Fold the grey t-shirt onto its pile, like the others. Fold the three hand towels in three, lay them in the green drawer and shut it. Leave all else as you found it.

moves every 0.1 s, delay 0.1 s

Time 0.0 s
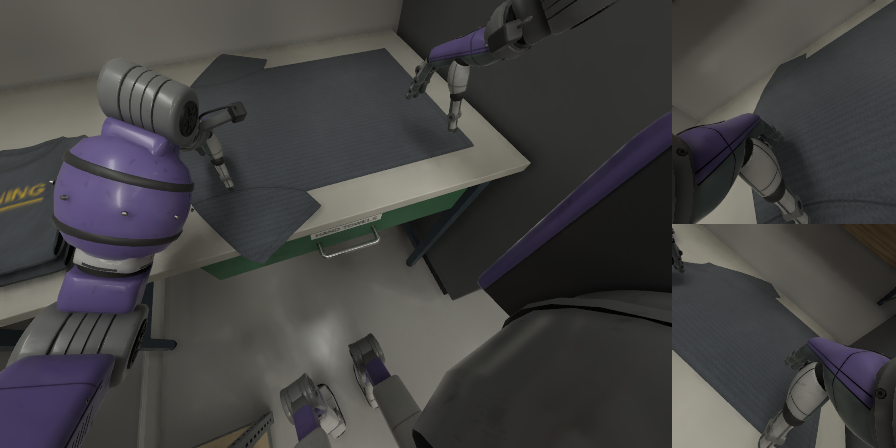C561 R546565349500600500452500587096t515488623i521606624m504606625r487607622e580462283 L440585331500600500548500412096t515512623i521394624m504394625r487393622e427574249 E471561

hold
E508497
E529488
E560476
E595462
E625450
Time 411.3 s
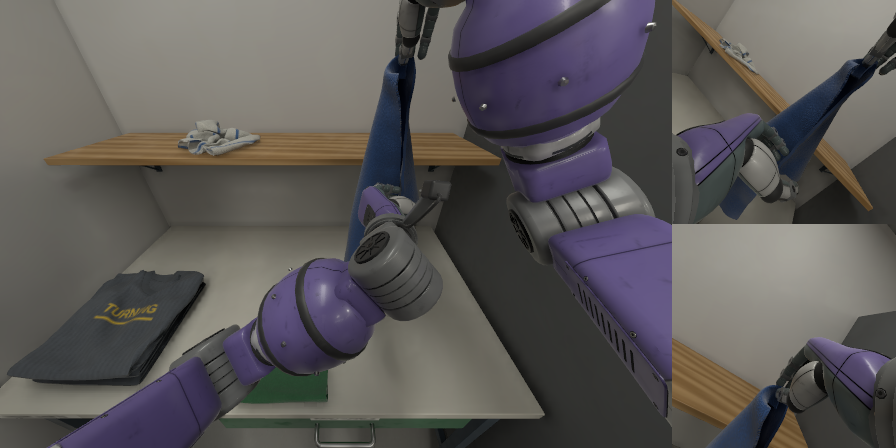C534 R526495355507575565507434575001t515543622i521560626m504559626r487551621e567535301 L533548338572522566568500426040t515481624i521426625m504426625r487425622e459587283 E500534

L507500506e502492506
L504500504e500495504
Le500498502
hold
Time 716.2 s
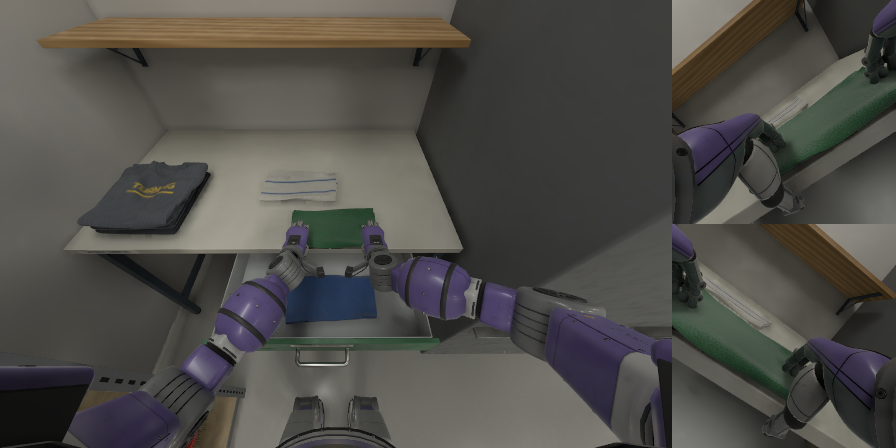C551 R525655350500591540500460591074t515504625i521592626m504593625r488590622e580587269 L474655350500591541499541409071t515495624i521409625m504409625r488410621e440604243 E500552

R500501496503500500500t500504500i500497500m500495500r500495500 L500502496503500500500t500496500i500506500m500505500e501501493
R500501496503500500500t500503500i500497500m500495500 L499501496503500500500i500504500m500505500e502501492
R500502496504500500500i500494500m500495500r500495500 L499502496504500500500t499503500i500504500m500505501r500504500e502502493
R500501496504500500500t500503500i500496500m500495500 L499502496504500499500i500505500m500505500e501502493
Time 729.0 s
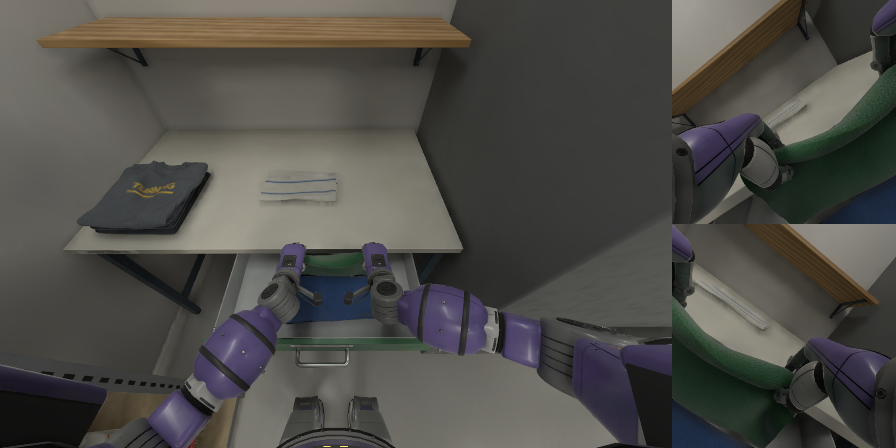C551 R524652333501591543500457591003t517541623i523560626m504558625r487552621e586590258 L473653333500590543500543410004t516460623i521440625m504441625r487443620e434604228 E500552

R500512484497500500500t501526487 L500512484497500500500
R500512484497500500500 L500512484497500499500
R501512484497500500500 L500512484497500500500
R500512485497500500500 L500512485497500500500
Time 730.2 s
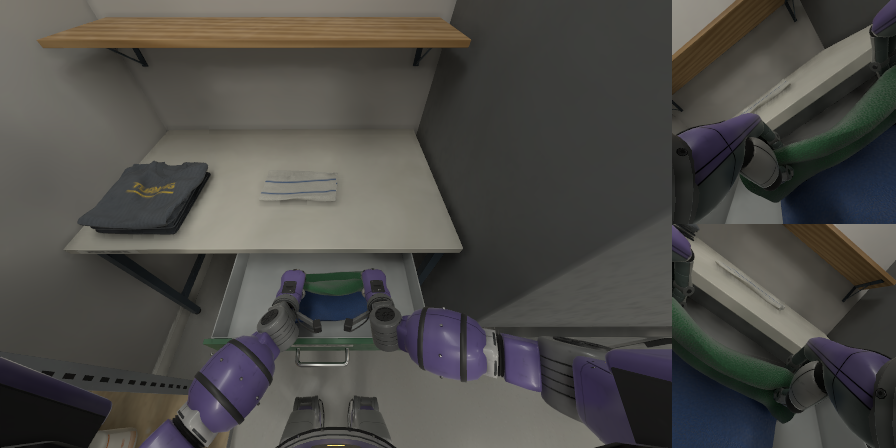C551 R524666317501595530500470595003t518541623i523559626m504557625r487552621e586592253 L473666317500595531500531405004t516460623i521440625m504441625r487444620e433604220 E500552

hold
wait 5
R500500499t501524489i497482494 L500500499499500500500t502480491i500516494m501507497r501500500
R500500498499500500500t499512495i497490496m500496498r500504501 L500500498t501482493i500515495m500506498
R500500497498500500500t498498500i497498499m500501500r500507501 L500499498499500500500t501487495i500511496m500504498r500499501
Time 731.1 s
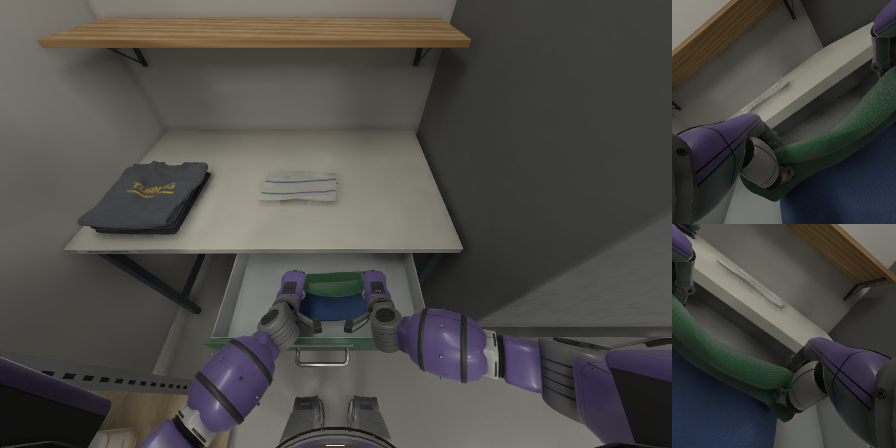C551 R524666317501596530500470596003t518541623i523559626m504557625r487552621e586592253 L473667317500596530500530404004t516460623i521440625m504441625r487443620e433604220 E500552

R500500498t497494501i498500499m500502500r500507500 L499500497499500500500t499499499i499504498m500500499r500497501
R500500498499500500500t498490501i499503499m501506500r500508500 L499500497498500500500t498507501i499498500m500497500r499494501
R500500497498500500500t498492501i500502500m501504500r500504500 L500500497t498507501m500498500r500496501
R500500497t499490500i500507500m500507500r500506500 L501500498499500500500t499511501i500494500m500494500r500494500
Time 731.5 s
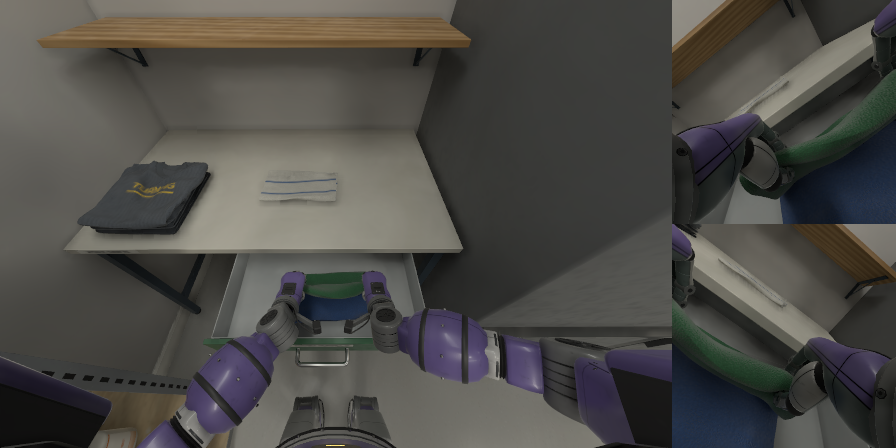C551 R524666316501596528500472596011t516534624i521560625m504560625r487560622e586592252 L473667316500596528500528404009t516463623i521440625m504439625r488440621e432603220 E500552

R500500498499500500500t500497500i500503500m500503500r500503500 L501500497499500500500t499507501i500497500m500497500r500497500
R500500497499500500500t500496500i500505500m500505500r500506500 L500500497498500500500t500508500i500494500m500494500r500494500
R499500497498500500500t500499500i500502500m500502500r500504500 L499500497t500502500i500498500m500498500r500497500
R499500497t500495500i500506500m500506500r500506500 L500500497498500500500t500504500i500494500m500494500r500494500
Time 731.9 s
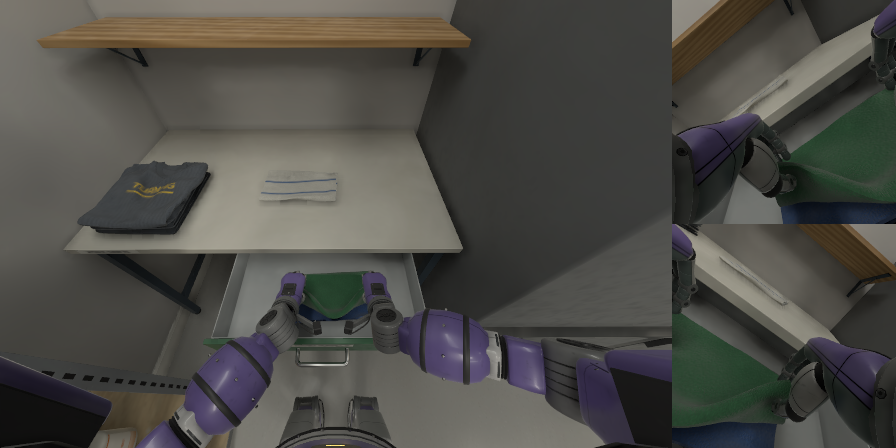C551 R524666314501597526500474597024t515527624i521566625m504566625r487565622e586592252 L473666314500597526500526403024t515473625i521435625m504435625r488435622e432603219 E500552

R500500498499500500500t500498500i500502500m500502500r500502500 L500500497t500501500i500498500m500498500r500498500
R501500497499500500500t500494500i500506500m500506500r500506500 L500500498499500500500t500505500i500494500m500494500r500494500
R501500497498500500500t500498500i500502500m500502500r500502500 L500501497499500500500t500502500i500498500m500498500r500498500
R500500497t500493500i500507500m500507500r500507500 L500500497498500500500t500507500i500493500m500493500r500493500
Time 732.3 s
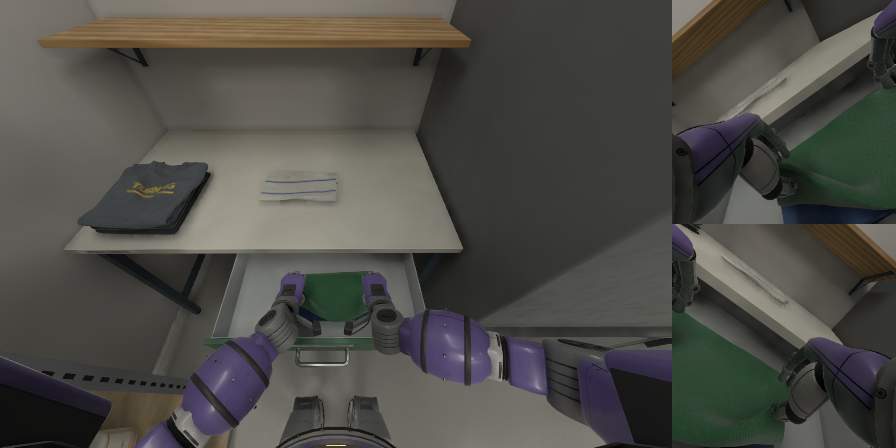C551 R524666313501597524500476597032t515523624i521570625m504570625r487571622e587592252 L473667313500597524500524403031t515476624i521430625m504430625r488430622e431603219 E500552

R500500498498500500500t501498500i500502500m500502500r500502500 L500500497t500502500i500498500m500498500r500498500
R500500498t501493500i500507500m500507500r500507500 L500500498499500500500t500507500i500493500m500494500r500493500
R500500498499500500500t500498500i500501500m500501500r500502500 L500500497498500500500t501502500i500499500m500499500r500498500
R500500497499500500500t500493500i500507500m500507500r500507500 L500500497t501507500i500493500m500493500r500493500
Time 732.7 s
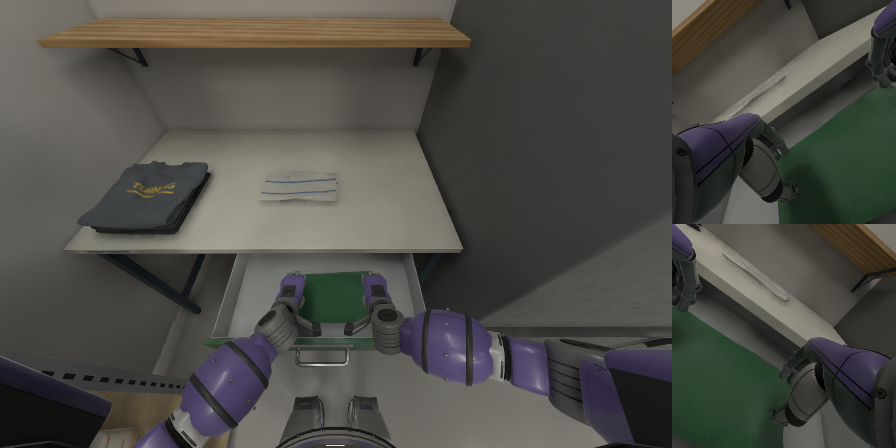C551 R524666312501598521500479598042t515518624i521576625m504576625r487576622e587592252 L473667312500598522500522402042t514481624i521425625m504425625r487424622e430603219 E500552

R500500497498500500500
L500501498499500500500
L500500499t500502500
hold
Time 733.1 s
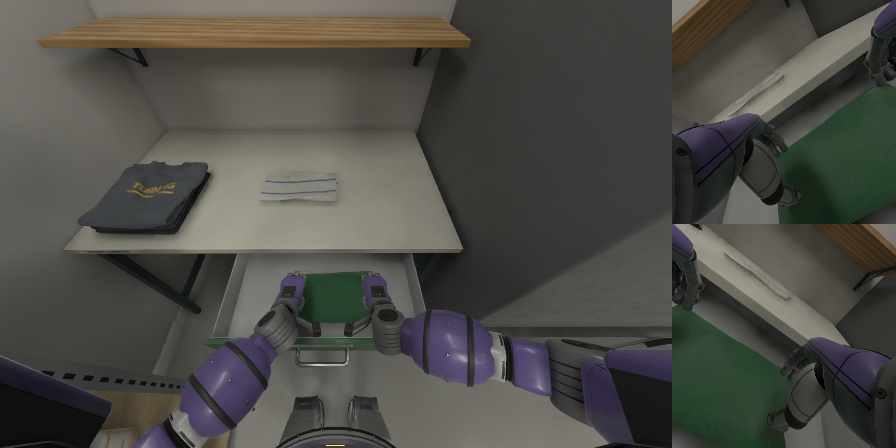C551 R524667311501598520500480598055t515512624i521582625m504582625r487582622e588592252 L473667311500598520500520402054t515488624i521418625m504418625r487418622e430603219 E500552

hold
R500488501501500500500t500498500i500502500m500502500r500502500 L500488501t500502500i500498500m500498500r500498500
R500476502e509493504 L500476502501500500500t500503500r500497500e490497501
R499469503501500500500t500496500i500504500m500504500r500504500e511491507 L499469503t500504500i500496500m500496500r500496500
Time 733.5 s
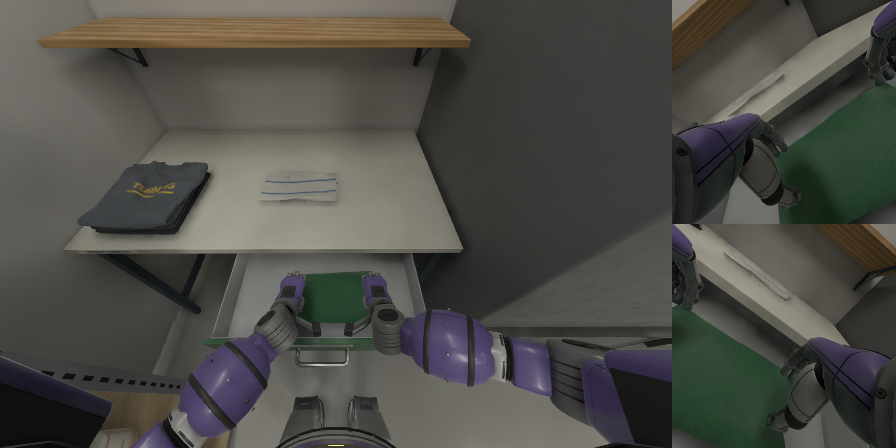C551 R524665311501598520500480598057t515511624i521583625m504583625r487583622e588591252 L473665311500598520500520402056t515489624i521418625m504417625r487417622e429602219 E500552

R499471504t500498500i500502500m500502500r500502500 L499470504501500500500t500502500i500498500m500498500r500498500
R499471506501500500500t500496500i500504500m500504500r500504500 L499470506t500504500i500496500m500496500r500496500
R499471507i500502500m500502500r500502500 L499471508501500500500r500498500
R498471510501500500500t500495500i500504500m500504500r500504500 L499472511501500500500t500504500i500496500m500496500r500496500
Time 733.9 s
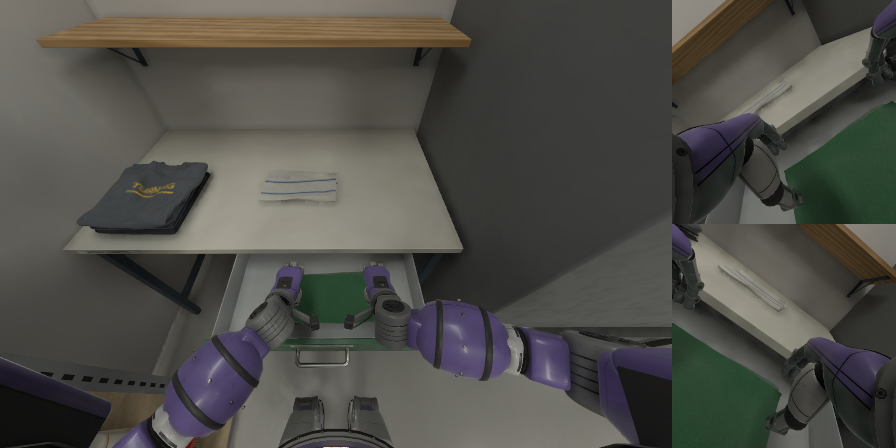C551 R524652312500598521500479598063t515508624i521586625m504586625r487587622e592588254 L473652312500598522500522402063t515492625i521414625m504414625r487413622e425601220 E500552

R497470514502500500500t500497500i500502500m500502500 L498471514502500500500
R498471519t500496500i500504500m500504500r500504500e501491514 L498471519t500504500i500496500m500496500r500496500
R497472523502500500500e500490518 L497471523502500500500
R497472528t500496500i500504500m500504500r500504500 L497471528t500504500i500496500m500496500r500496500
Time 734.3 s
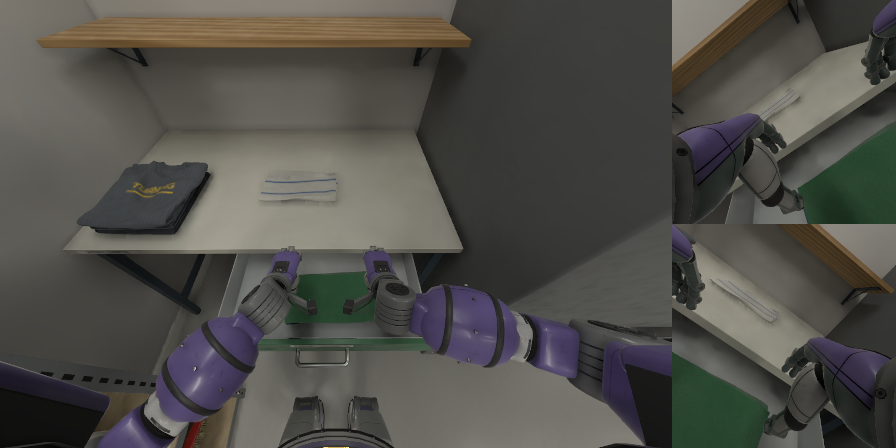C551 R523640318500597523501477597071t515504625i521590625m504590625r487590622e593585258 L472641318500597523500523403071t515496625i521410626m504410625r487409622e424601224 E500552

R496473529501500500500 L497473529502500500500
R495474529502500500500t500496500i500503500m500503500r501503500 L498474530t500503500i500497500m500497500r500497500
R495475530502500500500i500503500m500503500r501502500 L497475530502500500500t500503500i500497500m500497500r500497500e500497530
R495478530t500498500r500502500 L496478530e499495530
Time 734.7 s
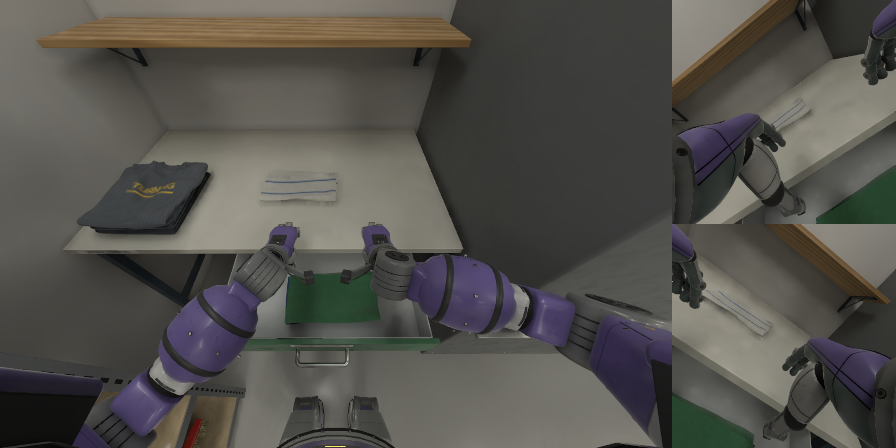C551 R521629330500597526500474597079t515500624i521594625m504594625r487594622e592582265 L471629330500597526500526403079t515500625i521406626m504406625r487406622e424601235 E500552

R495479530501500500500t500498500i500502500m500503500r500503500 L496480529t500502500i500498500m500498500r500498500
R494480530 L496480530501500500500
R494481530501500500500t500498500i500502500m500502500 L496481530t500502500i500499500m500498500r500498500
R493481532e489490520 L496481532501500500500i500499500
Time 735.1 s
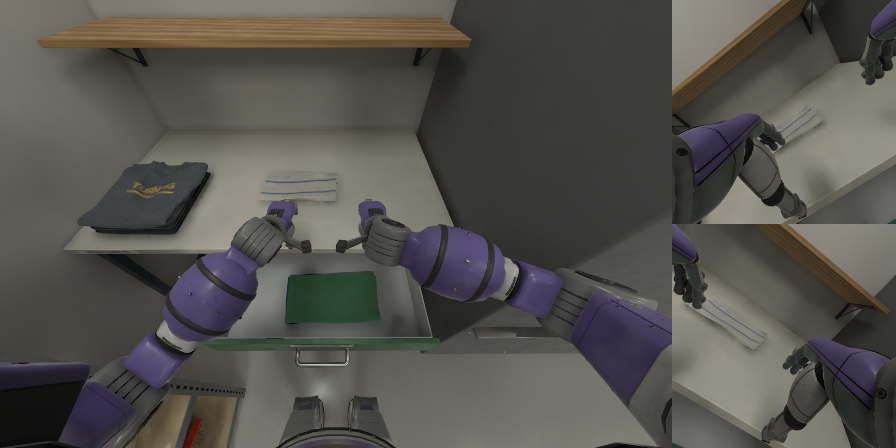C551 R519621342501596527500473596085t515497624i521597625m504597625r488597622e588579273 L470621342500596527500527404085t515503624i521403626m504403625r487403622e424599247 E500552

R493482532502500500500t500498500i500502500m500502500r500502500e488489520 L495482533501500500500t500502500i500498500m500498500r500498500
R493483533 L495483533502500500500
R492484534i500501500m500502500r500502500 L495483534t500502500i500498500m500498500r500498500
R492486535i500501500 L495486534t500501500
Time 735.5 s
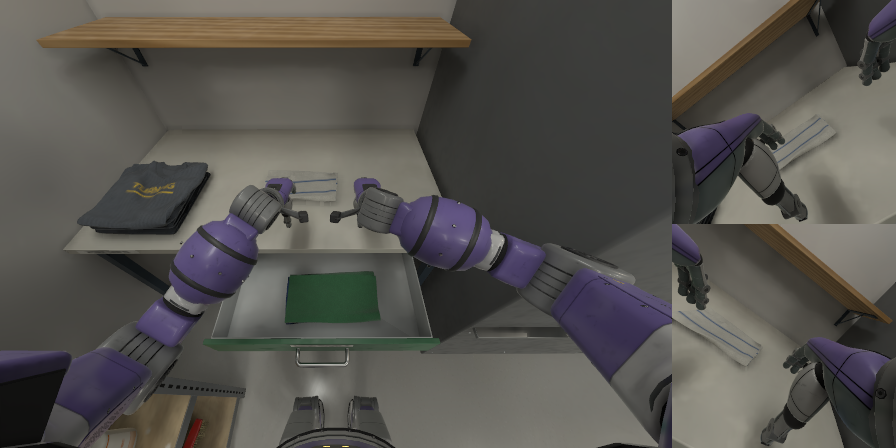C551 R516613356501596529500471596090t515495624i521599625m504599625r488599622e582575281 L468613356500596529500529404089t515505624i521401625m503402625r487401622e426595259 E500552

R492487534501500500500 L495487534501500500500
R495492521 L496492522
R498497508
hold
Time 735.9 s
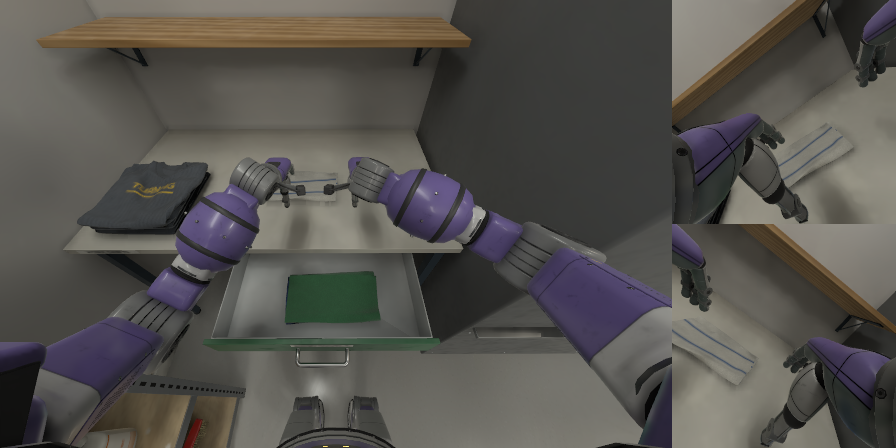C552 R513608368501596529500471596091t515494624i521600625m504600625r488600622e576572287 L466608368500596529500529404091t515506624i521400625m503400625r487400622e428591268 E500552

R500499499
hold
hold
L500501500
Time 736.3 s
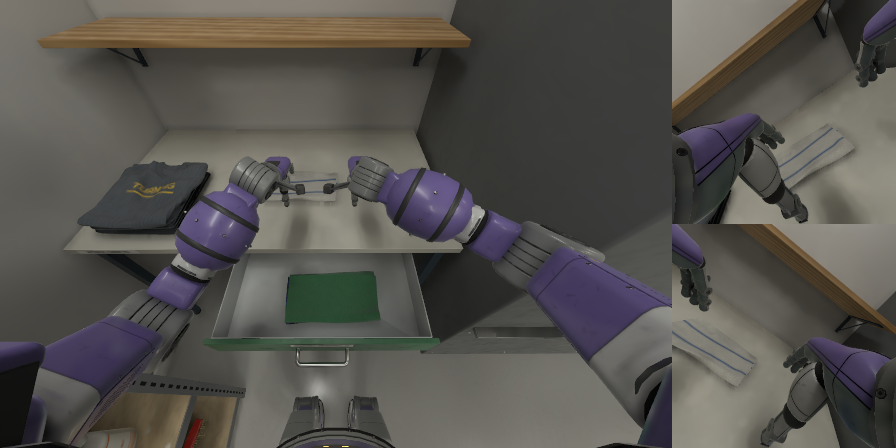C551 R513608368501596529500471596091t515494624i521600625m504600625r488600622e576572287 L466608368500595530500530405091t515506624i521400625m503400625r487400622e428591269 E500552

hold
L500501500
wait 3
B500502500
B500508500
B500517500
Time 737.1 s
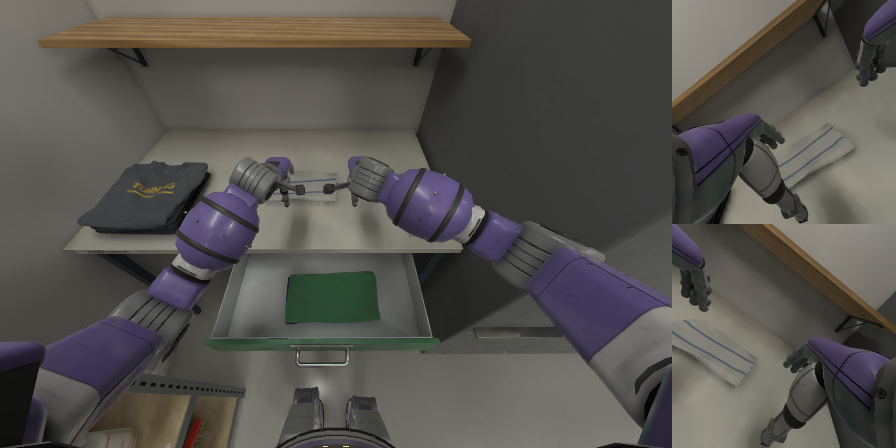C551 R513608368501596529500471596091t515494624i521600625m504600625r488600622e575572287 L466608368500595530500530405091t515506624i521400625m503400625r487400622e428591268 E500552

B500525500
B500530499
B500531499
B500527499
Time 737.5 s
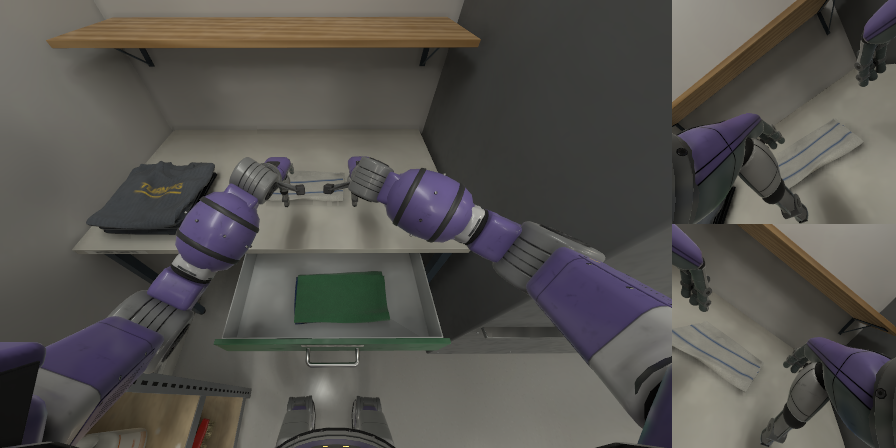C551 R513608368501596529500471596091t515494624i521600625m504600625r488600622e576572287 L466608368500595530500530405091t515506624i521400625m503400625r487400622e428591268 E500552

L502500500 B500521500
B500511500
hold
hold
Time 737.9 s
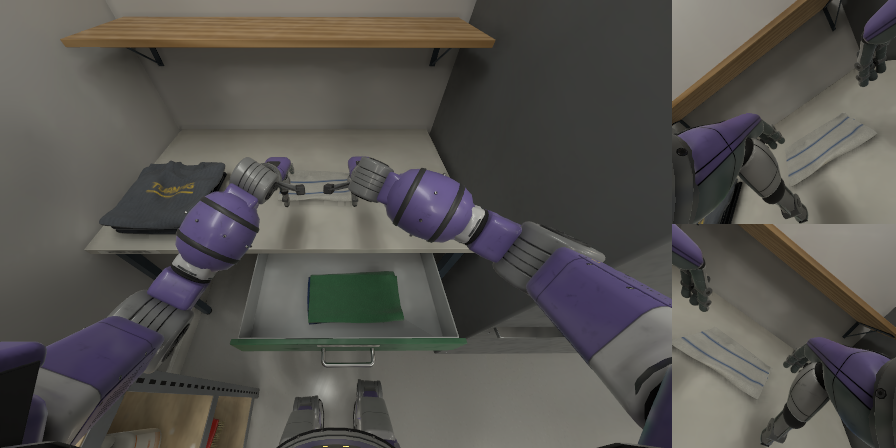C551 R514608368501596529500471596091t515494624i521600625m504600625r488600622e576572287 L466608369500595530500530405091t515506624i521400625m503400625r487400622e429591269 E500552

hold
hold
hold
hold
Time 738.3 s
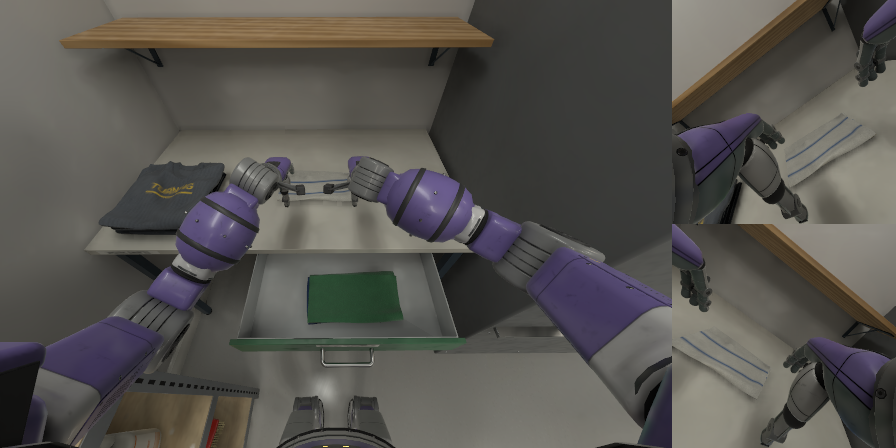C551 R513608368501596529500471596091t515494624i521600625m504600625r488600622e575572287 L466608368500595530500530405091t515506624i521400625m503400625r487400622e428591268 E500552

hold
hold
R500505499499500500500e498509497 L500505499499500500500e502504499
R499516499498500500500e493529493 L500516499498500500500e507515498
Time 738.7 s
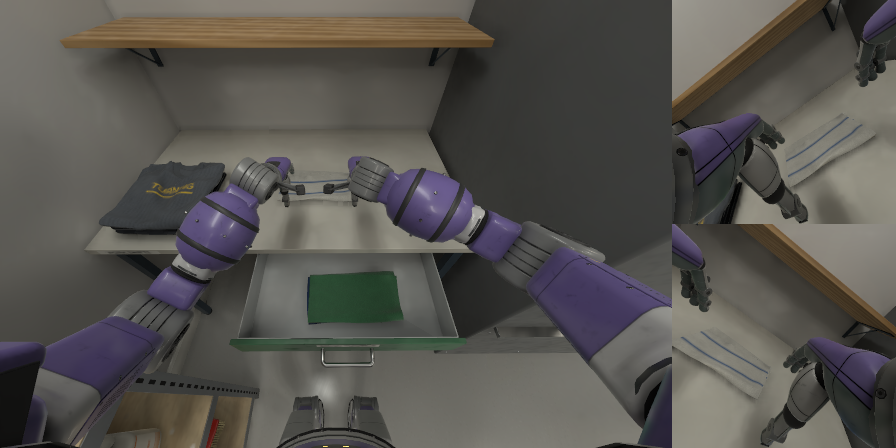C551 R513608368501596529500471596091t515494624i521600625m504600625r488600622e575572287 L466608368500595530500530405091t515506624i521400625m503400625r487400622e428591268 E500552

R499527498498500500500e489548491 L500527498498500500500e510529497
R500532498499500500500e488558489 L500532498499500500500e511537497
R501529499e486557488 L500529500e511538497
R501522501e487549491 L500521501e509533500
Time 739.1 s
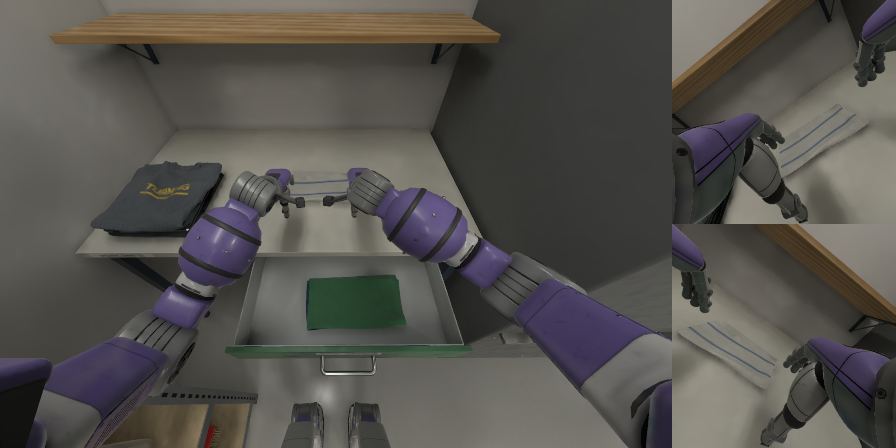C551 R513613361500597526500474597091t515494624i521600625m504600625r488600622e572583277 L466614361500596527500527404091t515506624i521400625m503400625r487400622e432596260 E500552

R500517501e488542495 L500516501e507530502
R499516502e487540495 L500516501e507530502
R500516501502500500500e484540494 L500515502501500500500e508530502
R500511502e481540493 L500511502502500500500e509529503
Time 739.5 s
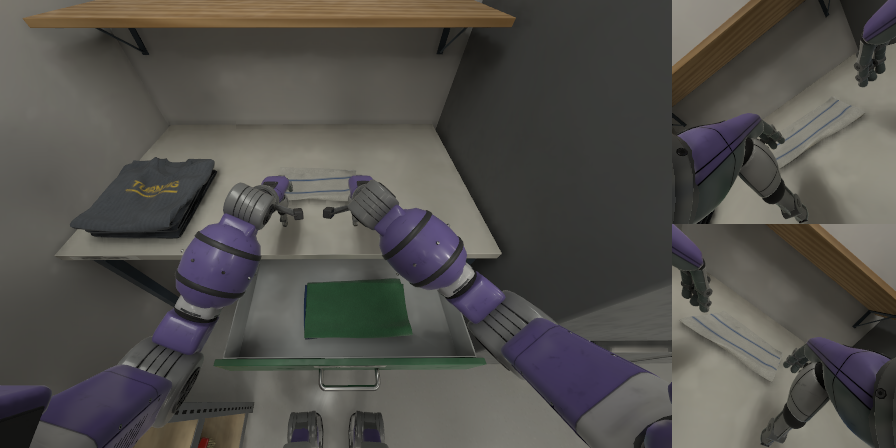C551 R513612353500596527500473596091t515494624i521600625m504600625r488600622e567591266 L466612353500596527500527404091t515506624i521400625m503400625r487400622e435599253 E500552

R500505501502500499500e479534494 Le509525504
R500498502e482519496 L500498501
L500496502501500500500
hold
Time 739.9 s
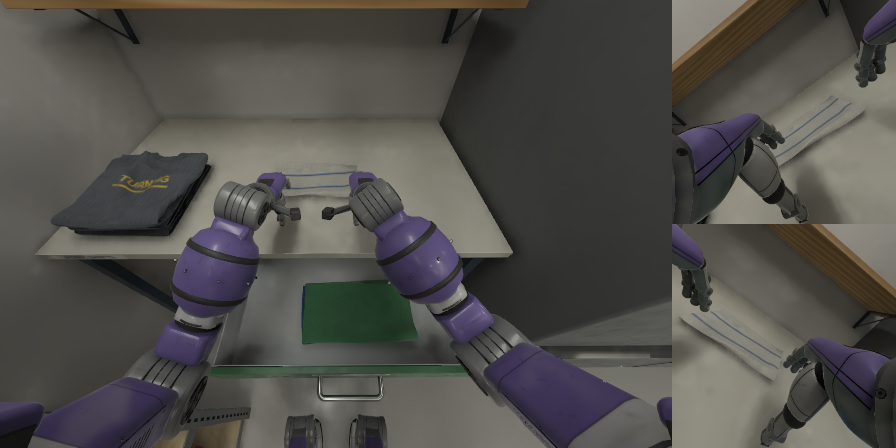C552 R513605350501596529500471596091t515494624i521600625m504600625r488600622e559596260 L466606350501596529500529404091t515506624i521400625m503400625r487400622e438600250 E500552

hold
hold
R497506514498500501500e503491515 L496507514497500500500e496494513
R494512529495500501500e504480530 L492512530495500500500e490486527
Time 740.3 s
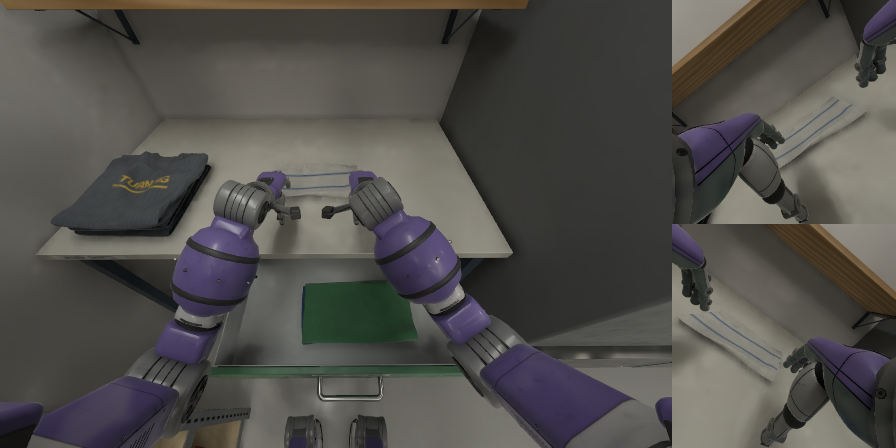C551 R513606350501596529500471596091t515494624i521600625m504600625r488600622e558596260 L466606350500595530500530405091t515506624i521400625m503400625r487400622e438600251 E500552

R493514538494500500500e503474538 L489514538494500500500e492482533
R493515536494500500500e500473535 L489515536494500500500
R495513532494500501500e493477529 L490514532494500500500
R495513529494500501500e486481523 L492513529494500500500
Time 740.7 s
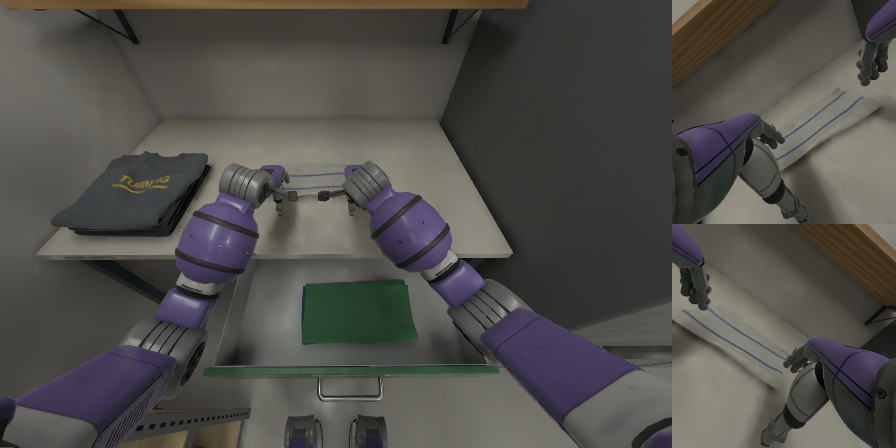C552 R511611362501598522500478598091t515494624i521600625m504600625r488600622e559587273 L462611363500598522499522402091t515506624i521400625m503400625r487400622e436594262 E500552

R495514527494500501500 L493513527494500500500
R495514525494500501500 L494514525494500500500e502481525
R496513522494500501500 L495513522494500500500e498479524
R496513519495500500500 L495513519495499500500e501480522
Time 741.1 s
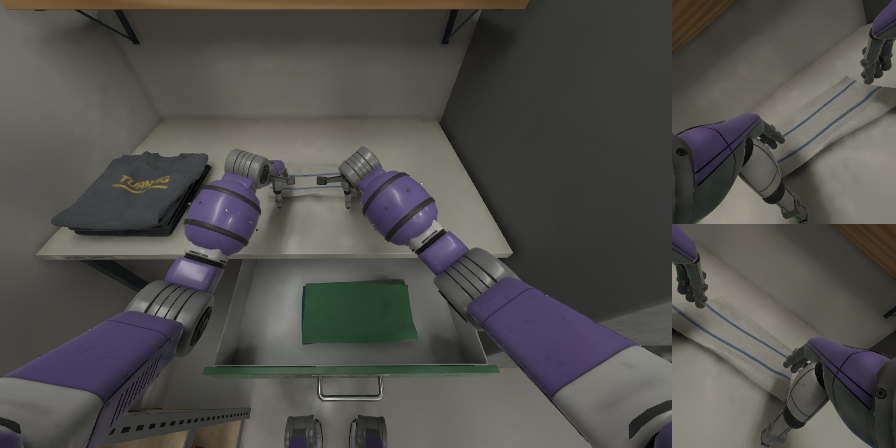C551 R509617374500599513500487599091t515494624i521600625m504600625r488600622e553579282 L459617374500599513499513401091t515506624i521400625m503400625r487400622e438586273 E500552

R497513516496500500500 L496513516496499500500
R497513514497500500500 L497514514497500500500
R498514512497500500500 L497514512497500500500
R498513509498500500500 L498513510498500500500
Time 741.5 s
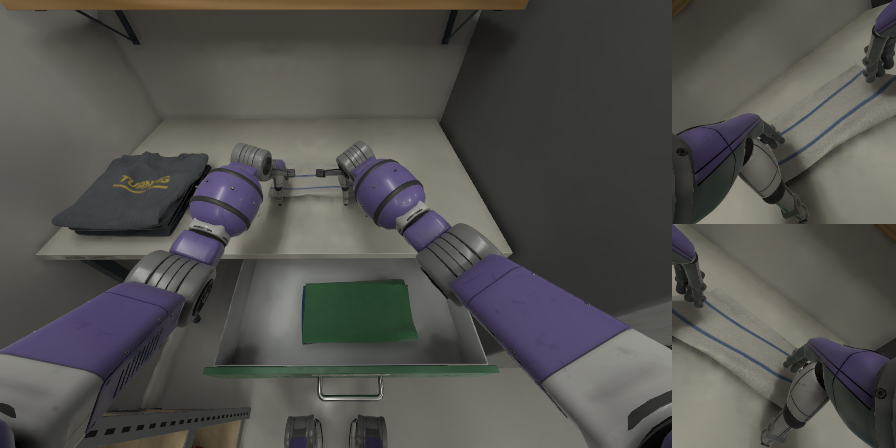C551 R508622380500600506500494600091t515494624i521600625m504600625r488600622e545572287 L457622381500600506500506400091t515506624i521400625m503400625r487400622e439579281 E500552

R499508506
L500503501
hold
hold
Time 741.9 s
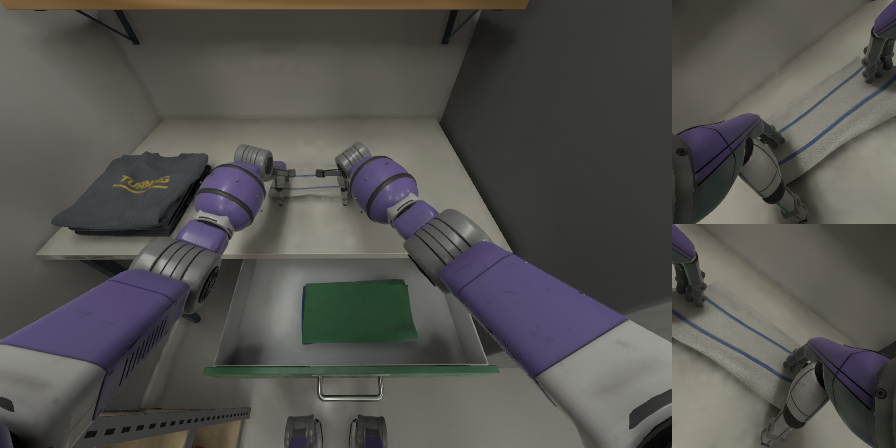C551 R507626383500600504500496600091t515494624i521600625m504600625r488600622e540568289 L457626383500600504500504400091t515506624i521400625m503400625r487400622e442576284 E500552

hold
hold
R500502500e503498502 L500502500
R500504500e503497502 L500504500
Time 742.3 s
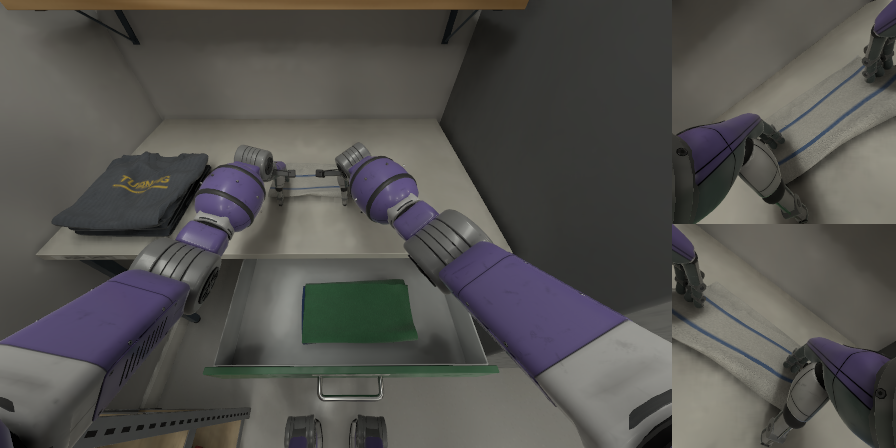C551 R507626383500600504500496600091t515494624i521600625m504600625r488600622e540568289 L457626383500600504500504400091t515506624i521400625m503400625r487400622e441576284 E500552

R500505500e502498502 L500506500
R500505500e500498501 L500505500
L500504500m501500500
hold
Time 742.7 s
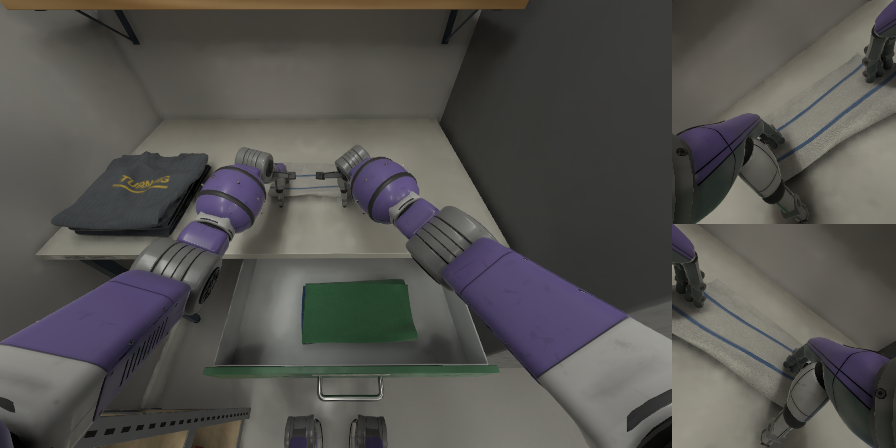C551 R507627383500600505500495600091t515494624i521600625m504600625r488600622e541568290 L457627384500600505500505400091t515506624i521400625m504400625r487400622e442576284 E500552

L500502500499500500500i499501500
hold
L500502500
R500502500 L500503500
R500503500i499499500 L500503500
hold
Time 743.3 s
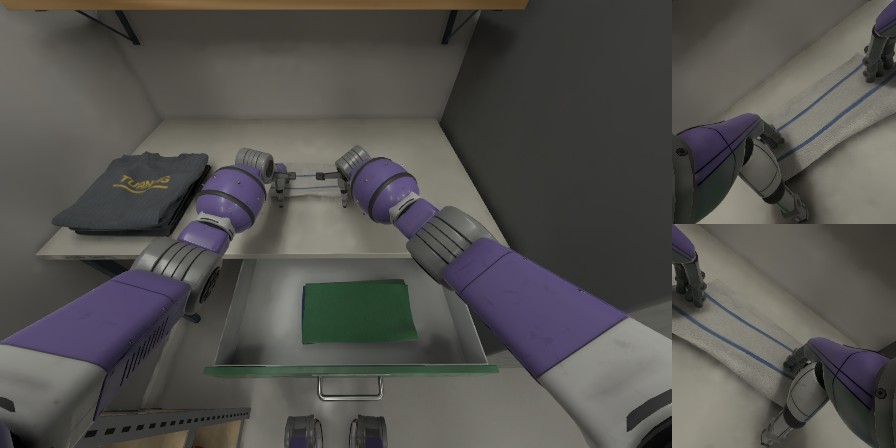C551 R507627383500600505500495600091t515494624i521600625m504600625r488600622e541567290 L457627384500600505500505400091t515506624i521400625m504400625r487400622e442576284 E500552

Lm500500501
hold
Rm500499501
L500503499r501500499
R503502496i500499501 L502503496
R505502492 L504503492
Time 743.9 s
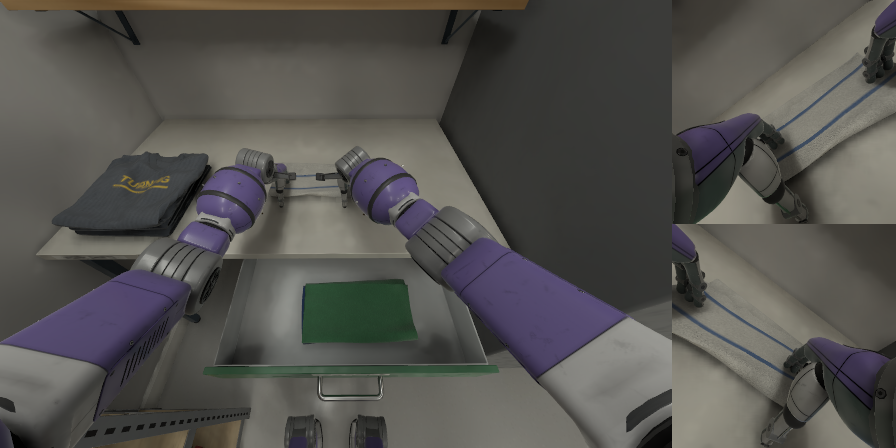C551 R507628383500600505500495600091t515494624i521600625m504600626r488600622e541568290 L457627384500600505500505400091t515506624i521400625m504400626r488400621e442576284 E500552

R508502488 L507503488i500501500m501500500
R509502487 L509503487r499500501
R511502486i500498500m500498500 L510503486i501502500
R512502486 L511503485
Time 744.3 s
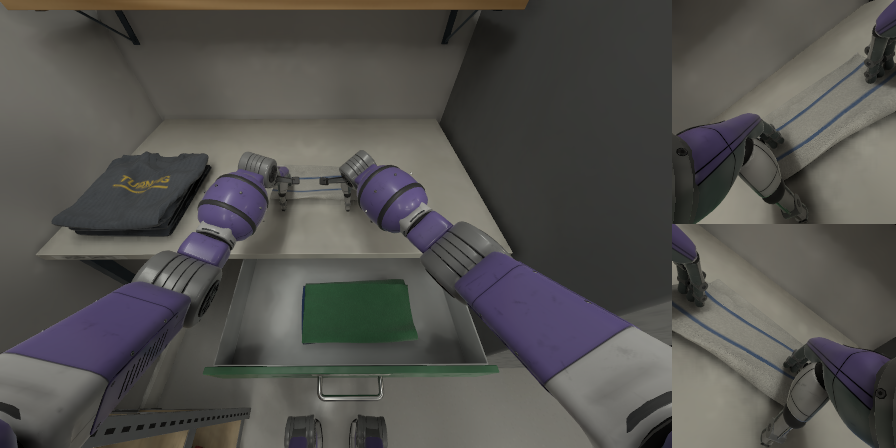C551 R510627379500600505500495600092t515494624i521600626m504601626r488600622e547573287 L460628379500600505500505400092t515506624i521399625m504399625r488399621e441580281 E500552

R513502484 L512503484m500502500e495509490
R514503483m500498500 L514503482i500502501e492508491
R515502482 L515503481m500503500e494508490
R516502481 L516503480m501503500e498509489
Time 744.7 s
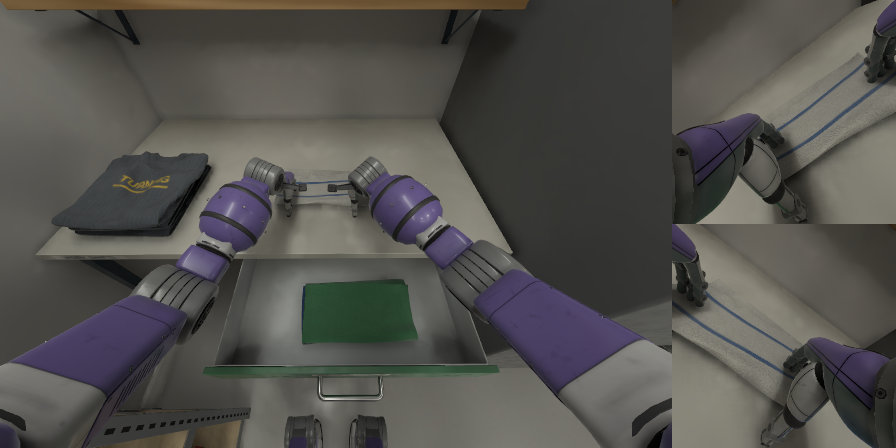C551 R515628372500600505500495600091t515494624i521600625m504600625r488600622e556578283 L465628373500600505500505400092t515506624i521399625m504399625r487399622e439584276 E500552

R518502479i500499500 L518503479i500503501
R518502480 L517503480r500501499
R512502487 L512503486
R505502495
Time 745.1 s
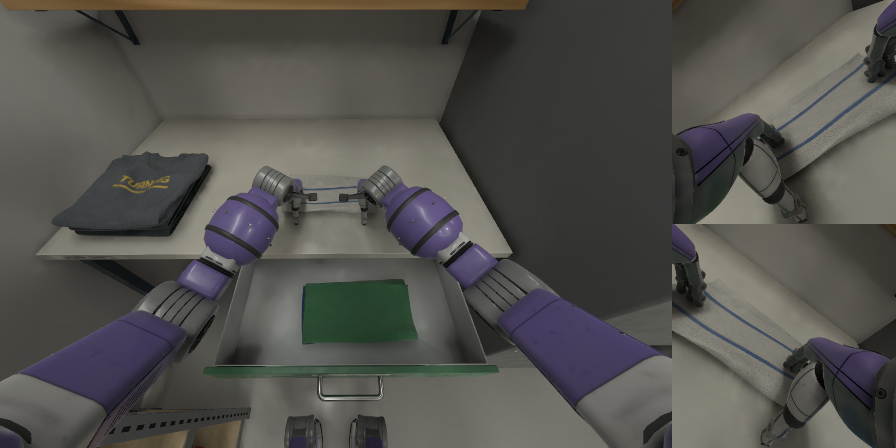C551 R522628365500600505500495600091t515494624i521599625m504600625r488600622e565582277 L471628365500600505500505400091t515506624i521400626m504400625r487400621e439588271 E500552

Lr500499500
L501503499
R502502498 L502502498
R507502493 L508503493m500502501e498501499
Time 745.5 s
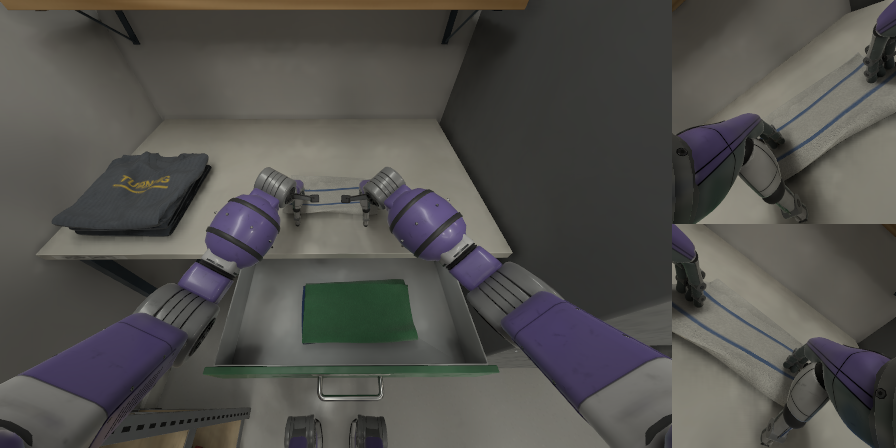C551 R522628364500600505500495600091t515494624i521599625m504600625r488600622e566583276 L472628365500600505500505400091t515506624i521401626m504400625r487400621e439589270 E500552

R513502488m499499500 L514503487e495501498
R517502485 L516503483e497503495
R518502484 L517503482
R516502484i500500501 L516503483
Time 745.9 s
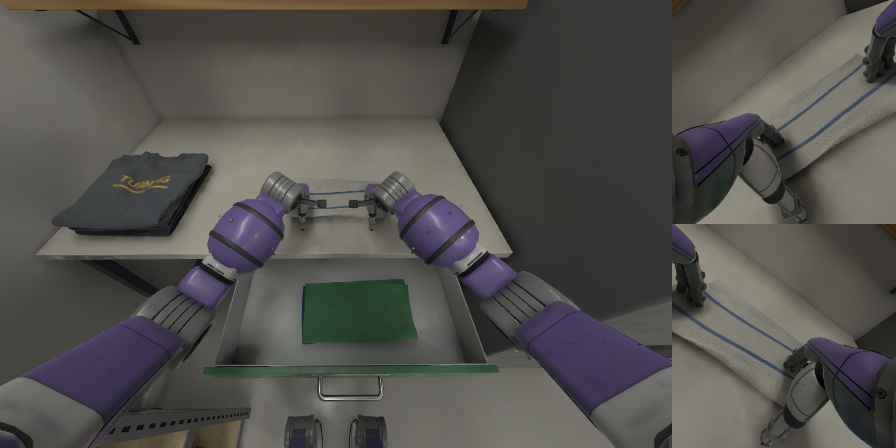C551 R527628360500600505500495600091t515494624i521599625m504600625r488600622e571584272 L477628360500600505500505400091t515506624i521401626m504400625r487400621e438590269 E500552

R515502484e519501488 L516503483i500501500
R514502483i500499500e519500489 L514503482
R514502483 L514503482
R512502483 L512503482
